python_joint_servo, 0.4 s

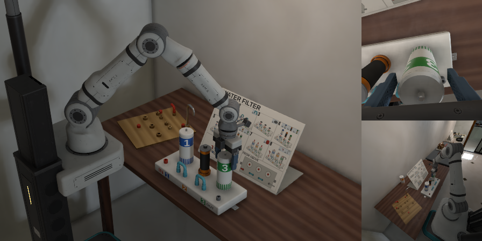R joints 50 38 101 -1 42 136, 408 -417 160, -1 1 -100, -9 -100 -1, 80. Torso joints 538. Base. Camera -796 -1515 1375, 56 63 -54, 75 -67 0
arm.servo_j([0.874, 0.665, 1.767, -0.009, 0.725, 2.366])
arm.gripper.move(0.080)
torso.move(0.538)
base.move(0.000, 0.000, 0.000)

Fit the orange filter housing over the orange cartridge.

arm.servo_j([0.870, 0.568, 1.739, -0.008, 0.849, 2.369])
